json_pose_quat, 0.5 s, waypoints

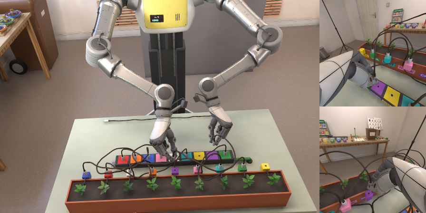R 819 -7 181, 34 37 -86, 77 -64 2, 0, tips 16 39 135, 17 61 136, 7 49 67, -12 47 60. L 696 178 115, 36 -28 -89, -64 -77 -2, 1, tips 16 -37 136, 17 -60 137, 7 -49 67, -11 -47 60. Base. Camera 1483 -14 995, -76 -3 -65, 1 100 -6
{"right": {"position": [0.819, -0.007, 0.181], "rotation": [0.101, -0.874, -0.411, -0.240], "gripper": 0.000, "thumb": [0.016, 0.039, 0.135], "index": [0.017, 0.061, 0.136], "middle": [0.007, 0.049, 0.067], "ring": [-0.012, 0.047, 0.060]}, "left": {"position": [0.696, 0.178, 0.115], "rotation": [0.071, 0.913, -0.335, 0.224], "gripper": 0.001, "thumb": [0.016, -0.037, 0.136], "index": [0.017, -0.060, 0.137], "middle": [0.007, -0.049, 0.067], "ring": [-0.011, -0.047, 0.060]}, "base": [0.000, 0.000, 0.000]}

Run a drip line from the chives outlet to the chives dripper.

{"right": {"position": [0.823, -0.003, 0.141], "rotation": [0.095, -0.874, -0.412, -0.241], "thumb": [0.023, 0.064, 0.125], "index": [0.022, 0.036, 0.125]}, "left": {"position": [0.702, 0.174, 0.077], "rotation": [0.067, 0.912, -0.336, 0.224], "gripper": 0.000, "thumb": [0.020, -0.065, 0.125], "index": [0.022, -0.032, 0.125], "middle": [0.007, -0.049, 0.068]}}
